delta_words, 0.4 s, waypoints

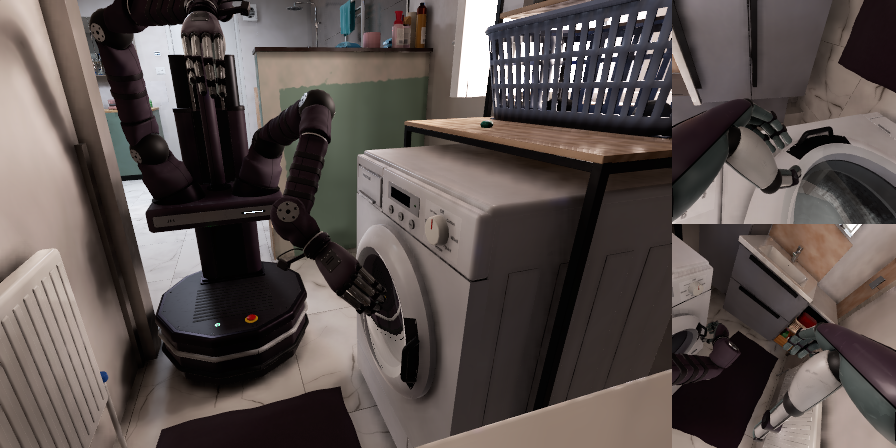R -241 0 779, 0 100 0, 27 0 -96, 114, tips 15 -24 137, 21 109 141, 4 109 141, -13 110 136, -28 111 118. L 62 430 650, 68 70 22, -25 -6 97, 35, tips 15 -17 139, 21 -67 140, 4 -67 141, -12 -67 136, -27 -71 121. Camera 1051, -1 36 93, 100 2 0

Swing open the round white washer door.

R right 0 L right 15 down 90 near 63 tipnear 1 cw 2 tipright 11 open 1t500500500i500500500m500500500r500499500l500500500
